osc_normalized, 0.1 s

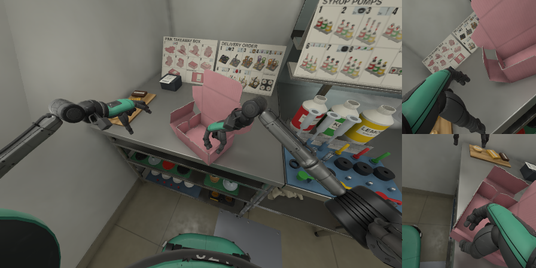R 437 8 85, -29 4 -96, 55 82 -13, 28, tips 16 25 124, 23 68 125, 6 68 125, -10 40 65, -21 39 59. L 497 318 144, 29 -12 -95, -86 39 -32, 95, tips 15 8 124, 24 -101 125, 7 -102 125, -10 -40 66, -21 -39 59. Base. Head 7 42. Camera 119 17 508, 67 8 -73, 12 -99 -1

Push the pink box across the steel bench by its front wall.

[0.000, 0.000, 0.000, 0.000, 0.000, 0.000, 0.42, 0.000, 0.000, 0.000, 0.000, 0.000, 0.000, 0.000, 0.000, 0.000, 0.000, 0.000, 0.000, 0.000, 0.000, 0.000, 0.000, 0.000, 0.000, 0.000, 0.000, 0.000, -0.97, 0.000, 0.000, 0.000, 0.000, 0.000, 0.000, 0.000, 0.000, 0.000, 0.000, 0.000, 0.000, 0.000, 0.000, 0.000, 0.000, 0.000, 0.000, 0.000, 0.000]
